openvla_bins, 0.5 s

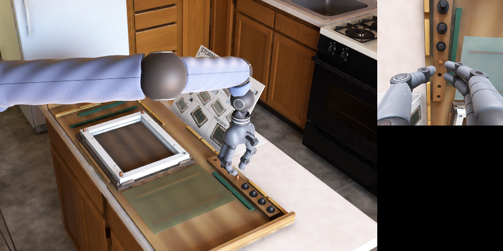R 165 139 1750, -1 84 54, -86 27 -44, 19, tips 0 -22 177, 15 20 178, -15 20 178. Base. Camera 1150, 1 -84 -54

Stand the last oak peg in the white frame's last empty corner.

128 129 128 128 128 128 32 128 128 128 128 128 128 128 128 128 128 128 128
